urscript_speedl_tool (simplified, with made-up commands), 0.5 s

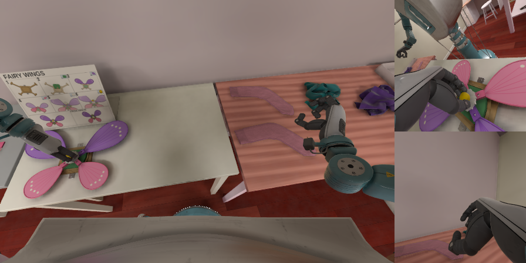R 344 378 300, -20 57 79, 64 -54 55, 17, tips 17 25 106, 17 70 108, 6 44 74. L -483 526 201, 0 100 0, -92 0 38, 17, tips 15 -30 125, 24 -61 125, 6 -62 125. Base. Head 0 60. Camera 574, 0 87 50, 100 0 0

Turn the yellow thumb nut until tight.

right: speedl(in_tool([0.000, 0.000, 0.000, 0.00, 0.00, 0.00]), a=5)
right: rq_move(210)
right: set_thumb([0.000, 0.000, 0.000])
right: set_index([0.000, 0.000, 0.000])
right: set_middle([0.000, 0.000, 0.000])
left: speedl(in_tool([0.000, -0.001, -0.001, 0.00, 0.00, -0.52]), a=5)
left: rq_move(194)
left: set_thumb([0.002, 0.028, 0.006])
left: set_index([0.003, -0.019, 0.004])
left: set_middle([0.001, -0.017, 0.004])
set_base([0.000, 0.000, 0.000])
set_head([0.00, 0.00])
